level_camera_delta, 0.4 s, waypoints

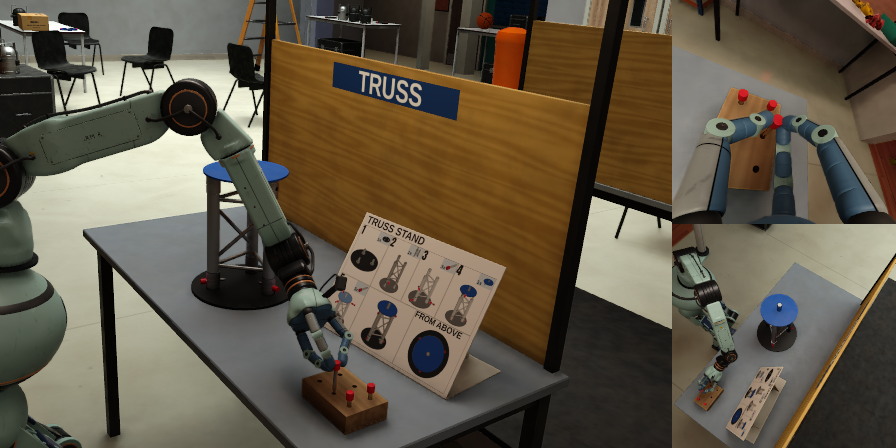R 28 662 1132, 38 49 -78, -90 1 -43, 6, tips 0 -22 146, 6 2 147, -5 2 147. Base. Camera 1484, 2 33 94, 100 -6 0

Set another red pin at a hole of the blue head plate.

R500477500500500500507t500514493i478488484m521489484
